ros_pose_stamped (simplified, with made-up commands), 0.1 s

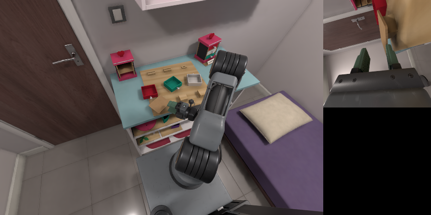R 402 -73 871, 75 64 -13, -11 -7 -99, 41. Base. Camera 6 140 1536, 51 -20 -83, -37 -93 0
pose: {position: {x: 0.4024, y: -0.0731, z: 0.8710}, orientation: {x: -0.681, y: 0.321, z: -0.270, w: 0.600}}
gripper: {position: 0.0411}
base: {forward: 0.0000, left: 0.0000, turn_left: 0.000}

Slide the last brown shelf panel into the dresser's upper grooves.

pose: {position: {x: 0.4009, y: -0.0740, z: 0.8643}, orientation: {x: -0.686, y: 0.318, z: -0.265, w: 0.598}}
base: {forward: 0.0001, left: 0.0000, turn_left: 0.000}
